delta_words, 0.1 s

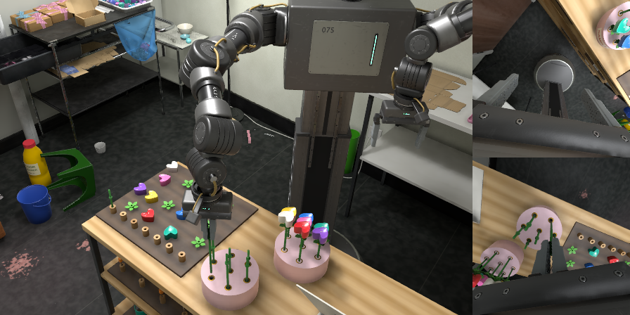R -62 812 774, 0 100 1, -100 0 8, 5. L 443 723 1034, 0 100 0, -100 0 7, 110. Camera 1043, 0 60 80, 100 0 0

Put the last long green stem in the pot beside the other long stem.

R right 1 down 6 near 1 tipaway 0 open 1 L left 1 away 1 tipaway 0
